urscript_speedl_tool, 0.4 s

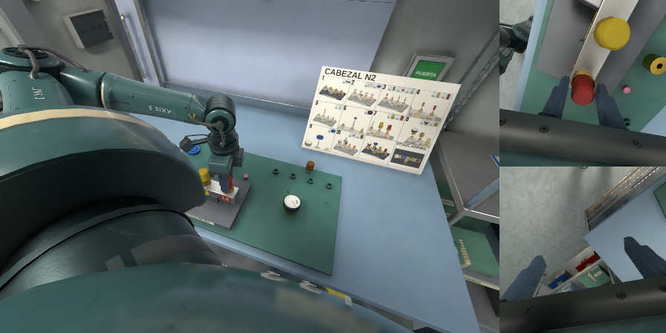R 386 228 -14, 0 100 0, -68 0 73, 110. L -62 442 375, -1 100 0, 17 0 99, 37. Base. Head 47 46. Camera 558, 0 72 70, 100 0 0

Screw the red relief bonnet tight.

speedl(in_tool([0.000, 0.000, 0.000, 0.00, 0.00, 0.00]), a=5) # right
rq_move(0) # right
speedl(in_tool([0.000, 0.000, 0.000, 0.00, 0.00, 1.63]), a=5) # left
rq_move(217) # left
set_base([0.000, 0.000, 0.000])
set_head([0.00, 0.00])
